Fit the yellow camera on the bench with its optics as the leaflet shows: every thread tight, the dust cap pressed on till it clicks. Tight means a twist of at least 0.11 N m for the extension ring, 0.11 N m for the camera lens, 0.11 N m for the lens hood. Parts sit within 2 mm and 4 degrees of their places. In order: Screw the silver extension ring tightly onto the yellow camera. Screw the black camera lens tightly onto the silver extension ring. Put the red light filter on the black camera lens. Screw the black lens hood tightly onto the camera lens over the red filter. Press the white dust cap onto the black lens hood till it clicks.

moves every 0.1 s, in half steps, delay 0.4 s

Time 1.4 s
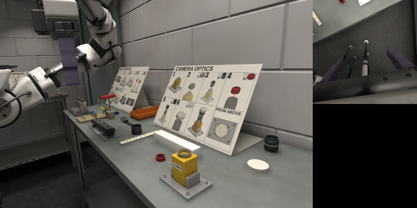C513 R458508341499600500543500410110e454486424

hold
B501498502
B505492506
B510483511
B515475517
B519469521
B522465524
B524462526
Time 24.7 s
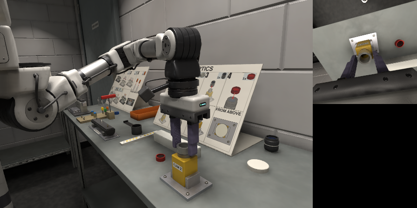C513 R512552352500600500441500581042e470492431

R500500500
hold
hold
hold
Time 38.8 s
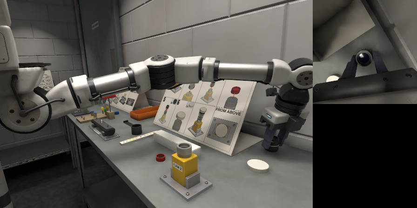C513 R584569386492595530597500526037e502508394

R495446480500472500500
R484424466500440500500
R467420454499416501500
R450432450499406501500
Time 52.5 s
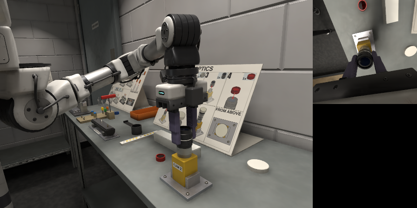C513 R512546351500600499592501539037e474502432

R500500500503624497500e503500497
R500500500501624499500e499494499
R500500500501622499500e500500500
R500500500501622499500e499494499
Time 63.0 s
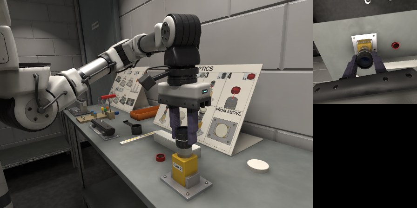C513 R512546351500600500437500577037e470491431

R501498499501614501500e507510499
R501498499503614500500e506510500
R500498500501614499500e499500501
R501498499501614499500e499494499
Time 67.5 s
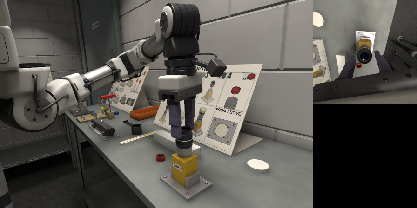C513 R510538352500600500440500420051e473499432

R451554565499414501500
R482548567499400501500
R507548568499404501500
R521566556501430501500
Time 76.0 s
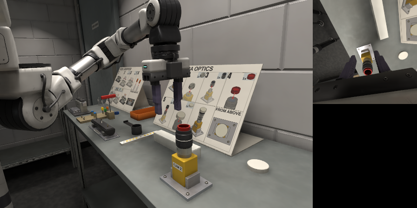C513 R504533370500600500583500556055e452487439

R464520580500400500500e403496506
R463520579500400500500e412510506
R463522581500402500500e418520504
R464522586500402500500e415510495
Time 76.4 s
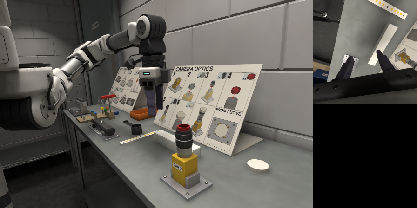C513 R496538388500600500524500597060e431489447

R461522588500400500500
R459524593501400499500
R456530601503402500500e419508481
R456538598501418501500e431540495
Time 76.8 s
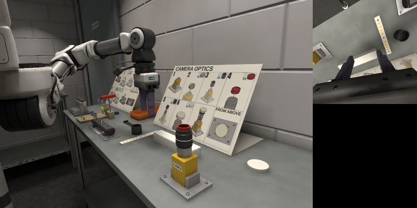C513 R487543408500600499444501583060e406492448

R459550590500448500500e445552498
R471552566500476500500
R485550535500492500500
R497536511
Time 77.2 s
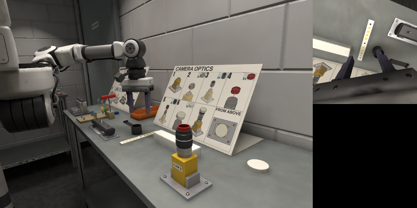C513 R479548426500600500406500534060e393492445

hold
hold
hold
hold
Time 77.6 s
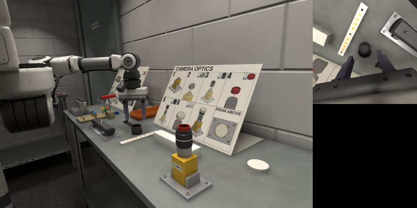C513 R474559437500600499401500517060e384500445

R503522500
R503544500
R501554499
R500548500
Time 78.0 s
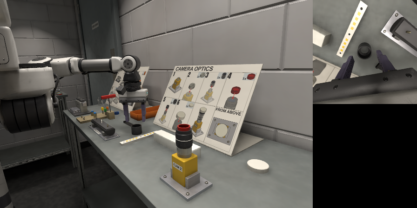C513 R474560437500600499402500517060e384501445

R500528500
hold
hold
R500500500
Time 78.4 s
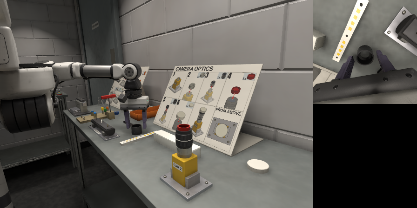C513 R474569437500600499402500517060e384504446

R500500500501500501460
R500500500501500501460
R500500500500500500460
hold
hold
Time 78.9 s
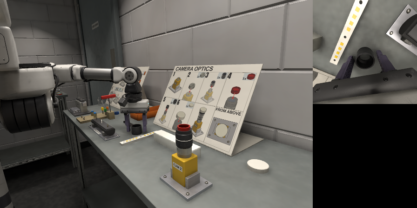C513 R474571437500600500402500518060e384506446

R500500500500500500460
R500500500500500500490
R500500500500500500490
R500496500500500500490
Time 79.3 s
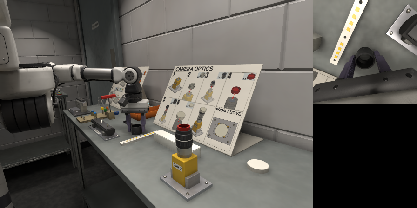C513 R474571437500600500402500518043e385506446

R500480500
R500458500
R500426500500498500500
R501400499500496500500
R502382496500494500500e504450486
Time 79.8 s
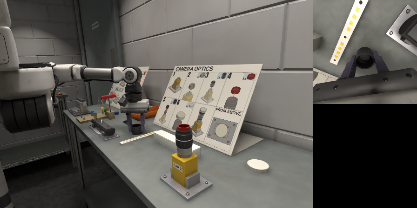C513 R474569437500600500402500518043e385505446

R503376489500494500500e509450486
R513380467499492501500e522440486
R526394442499492501500
R539424414500492500500e559462503
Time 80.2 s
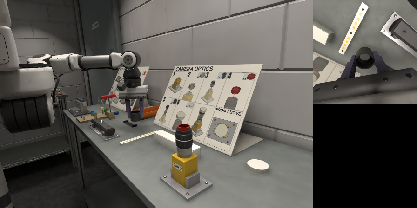C513 R474553437500600500401500515043e384499444

R547456394500492500500e574476511
R552484384500492500500e590490519
R554496380500490500500e602490516
R554500377499490499500e617500514
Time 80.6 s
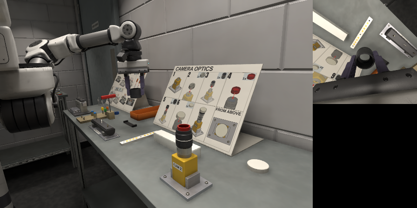C513 R479527426500600500400500509043e392485441

R554500377499492499500e630510510
R554502380499492499500e635508498
R554502380499492499500e636498481
R552500378499494499500e632492465
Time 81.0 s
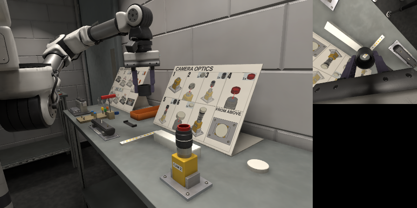C513 R489525404500600501400500503043e407482444

R554500380499494499500e630496454
R550500388e612488446
R544500402e588482443
R533500425e571498456
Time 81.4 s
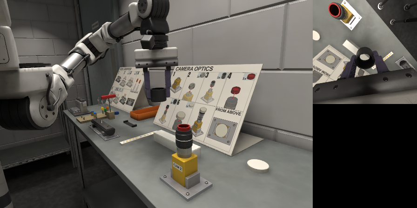C513 R500525378500600501400500497043e435483443

R523500450e557518474
R513502478e533518489
hold
R500500500
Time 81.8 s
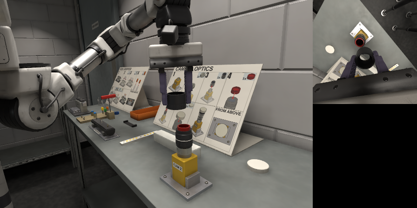C513 R510525356500600501400500495043e459479431

hold
R500504500
R500522503
R500540503
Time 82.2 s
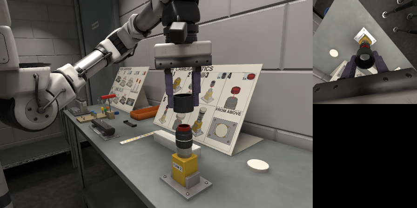C513 R512525351500600501400500495043e467482427

R500548503
R501546501
R500532500
R500516500
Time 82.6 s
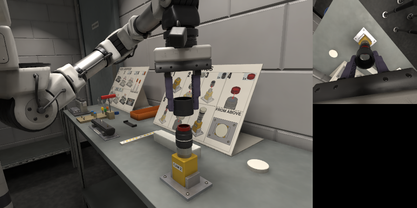C513 R512530351500600501400500495043e467484428

R500506500
R500504500499506501500
R500504500499546499500e512530505
R500504500500588500500
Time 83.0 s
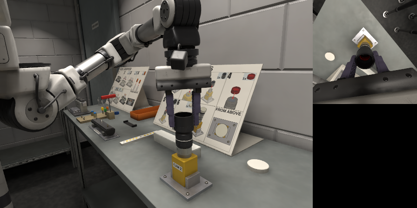C513 R512537352500600501400500495043e468486429

R500502500500610500500
R500502500500614500500
R500502500500616500500e511524501
R500502500501616501500e506512500
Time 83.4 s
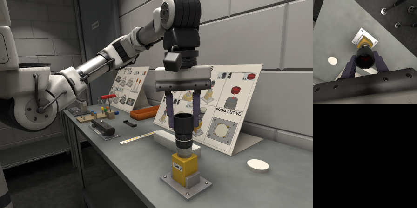C513 R512537352500600501401500517043e469488430

R500502500501614501500e500500500
R499502501501614501500e497496500
R499502501501614501500e500500500
R499502501501616501500e500500500
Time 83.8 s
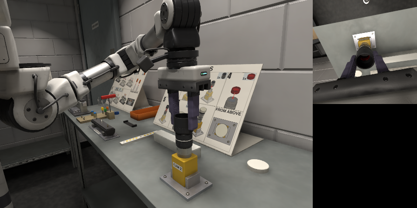C513 R512537352500600500446500584043e473496430

R500502503501616501500e503502497
R500502503503614500500e499494499
R500502503503614500500e504502496
R500502503503614500500e500496497
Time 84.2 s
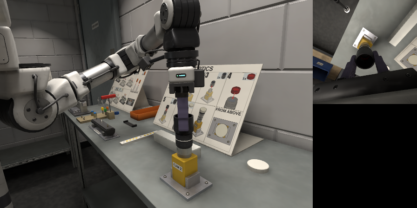C513 R512537351500600499537500593043e473497431

R500502503503614500500e503502497
R500502503504614499500e501498499
R500502503504614499500e501498499
R500502503503614500500e497494500
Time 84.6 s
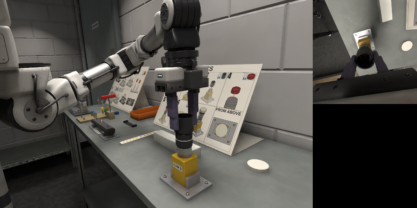C513 R512537351500600499594501535043e473497431

R501502504503614500500e500502500
R503502503501614499500e500500500
R501502501501614499500e497492500
R501502501501614499500e499496499
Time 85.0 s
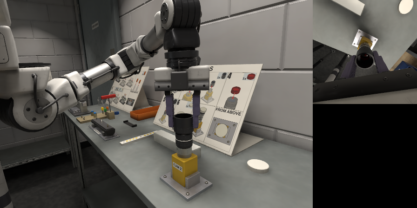C513 R512537351500600499593500463043e473497430

R501502501501614499500e500500500
R503502503501614499500e501506501
R501502501501614499500e497494500
R501500501501606499500e501502499
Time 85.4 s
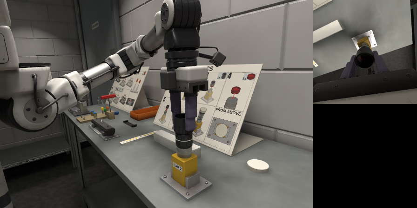C513 R512537351499600499535500406043e473497431

R501496501501566499500
R501492501501526499500
hold
hold
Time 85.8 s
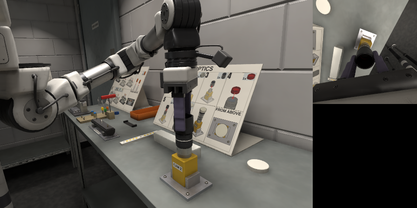C513 R512537351499600500454499411043e473497430

R501496501501498499514
R501500501501498499509
hold
hold
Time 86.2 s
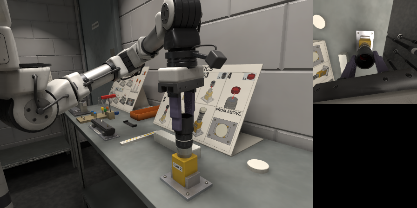C513 R512537352499600500436499423043e474499430

hold
R500500500500492500500
R500500500500450500500
R500500500499404499500
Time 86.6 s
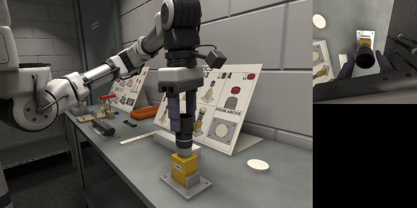C513 R512537352500600500437500422052e474499431

R499500499499382499500e472442496
R499500499500378500500e480458496
R500500500500378500500e492480497
R501500501499378499500e500502500
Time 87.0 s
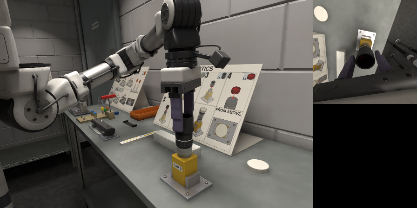C513 R512537352500600500468500405052e472494430

R501500501499378499500e499502501
R500500500499378499500e497496500
R500500500499378499500e500500500
R500500500499378499500e500500500
